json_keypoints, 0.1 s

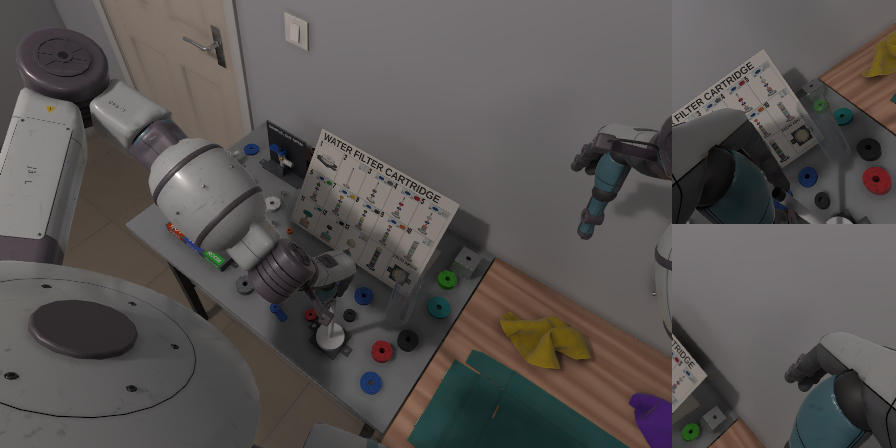R 615 -436 567, 0 -1 -100, 100 0 0, 119, tips 21 -14 152, 30 130 154, 6 130 155. L 467 -71 243, -2 0 -100, -92 39 2, 8, tips 21 -37 153, 23 -79 155, 9 -53 88. Base. Camera 69 -169 1063, 57 15 -81, 31 -95 4
{"right": {"points": [615.3, -435.5, 686.9, 546.0, -436.2, 566.7, 685.0, -436.3, 567.0], "thumb": [21.3, -13.6, 151.9], "index": [30.0, 129.6, 153.6], "middle": [5.7, 130.3, 154.5]}, "left": {"points": [469.4, -70.1, 363.3, 453.8, -65.1, 243.6, 479.6, -76.1, 243.1], "thumb": [21.0, -37.2, 152.9], "index": [23.2, -78.8, 155.0], "middle": [9.0, -52.6, 87.8]}, "base": [0.0, 0.0, 0.000]}

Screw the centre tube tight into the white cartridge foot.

{"right": {"points": [615.7, -437.2, 686.2, 546.5, -437.7, 566.0, 685.5, -437.7, 566.3]}, "left": {"points": [467.8, -72.5, 362.7, 452.7, -72.8, 242.8, 480.0, -70.8, 242.5], "thumb": [21.1, -36.8, 152.9], "index": [23.2, -78.7, 154.6], "middle": [8.9, -52.2, 90.3]}, "base": [0.1, 0.0, 0.000]}
